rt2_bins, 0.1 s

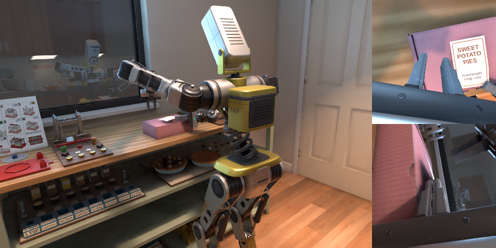R 476 62 96, 58 81 -3, 2 3 100, 0. L 558 186 155, 29 -10 -95, -32 -95 0, 24. Base. Camera -798 723 453, 84 -47 -27, -50 -86 -4

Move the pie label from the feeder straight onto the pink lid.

0 128 128 128 128 128 128 255 128 128 128 128 128 128 199 128 128 128
